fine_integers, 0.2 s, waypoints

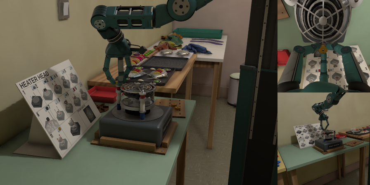R 240 -474 204, 0 0 -100, 97 -25 0, 20, tips 0 -19 152, 14 8 151, -17 10 152. Base. Camera 1165 191 517, -81 -51 -30, -53 85 1
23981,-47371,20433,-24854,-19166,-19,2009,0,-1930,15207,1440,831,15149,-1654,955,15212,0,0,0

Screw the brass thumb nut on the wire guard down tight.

23762,-47382,20515,-25899,-17725,-23,568,0,-1004,14832,415,275,14652,-424,195,14551,-12,0,-2
